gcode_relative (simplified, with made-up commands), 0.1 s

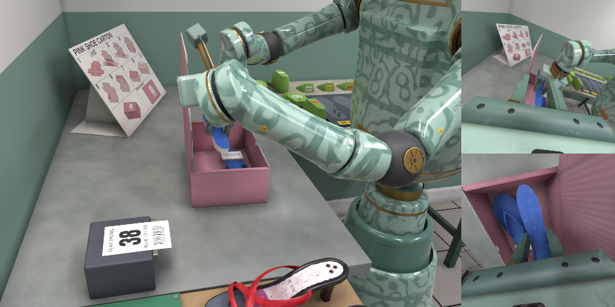R 534 -4 145, 19 -1 -98, 98 -1 19, 34. L 586 135 310, 1 -97 -23, -99 -4 11, 36. Base. Camera 682 825 534, -19 -86 -47, -98 20 3

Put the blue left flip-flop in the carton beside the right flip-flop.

T1 G91 G1 X0.4 Y0.4 Z-0.1 A0.0 B0.0 C0.0 S27.7
T2 G91 G1 X8.5 Y-0.7 Z3.5 A-2.1 B-1.3 C-1.0 S36.2
